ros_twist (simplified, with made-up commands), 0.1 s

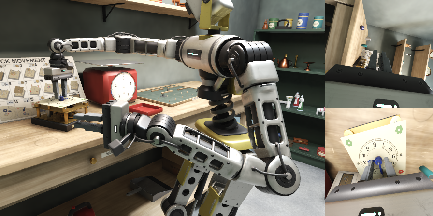R 579 -324 126, 0 0 -100, 65 76 0, 31. L 485 171 169, 87 -50 0, 0 0 100, 12. Base. Camera 459 773 370, -29 -92 -27, -96 29 3

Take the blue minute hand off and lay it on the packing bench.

right_twist: {linear: {x: 0.000, y: 0.000, z: 0.000}, angular: {x: 0.00, y: 0.00, z: 0.00}}
right_gripper: {position: 0.000}
left_twist: {linear: {x: 0.000, y: 0.000, z: 0.000}, angular: {x: 0.00, y: 0.00, z: 0.00}}
left_gripper: {position: 0.012}
cmd_vel: {linear: {x: 0.000, y: 0.000}, angular: {z: 0.00}}
